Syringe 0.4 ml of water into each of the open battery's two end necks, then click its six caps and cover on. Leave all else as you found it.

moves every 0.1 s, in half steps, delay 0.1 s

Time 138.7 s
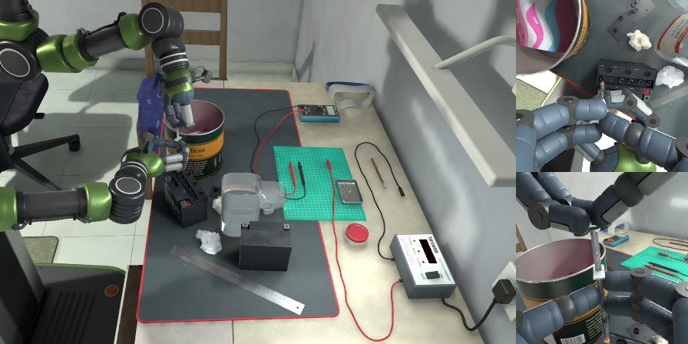C543 R467671456561514578579500438000t500491628i512508630m488508630e374630367 L467658456500600499552499415000t500506629i512495630m488494631e376630483

R497512503
hold
hold
hold
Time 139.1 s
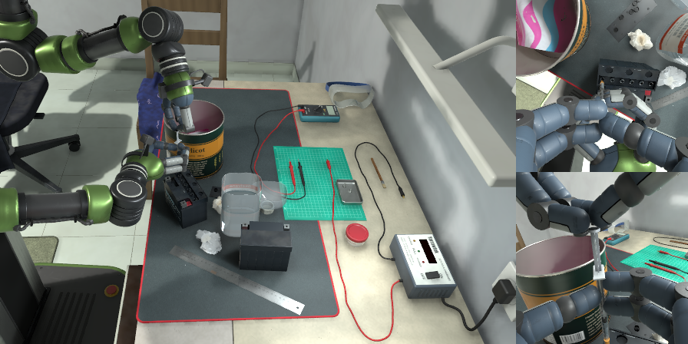C543 R467672456561514578579500438000t500491628i512508630m488508630e375630368 L467660456500600499552499415000t500506629i512495630m488494631e375630483

hold
R499500501 L501508501
R500500500 L501516501
L500522500
L499526501
L496530501
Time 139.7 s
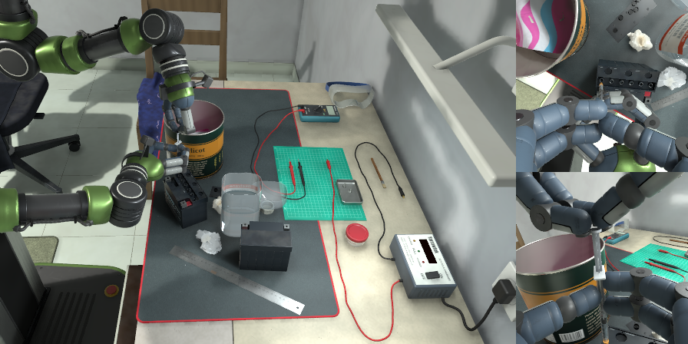C543 R467673456561514578579500438000t500491628i512508630m488508630e375630368 L468661456500600499552499415000t500506628i512495630m488493630e375630483

L496534501
L497534503
L497532503
L497526503
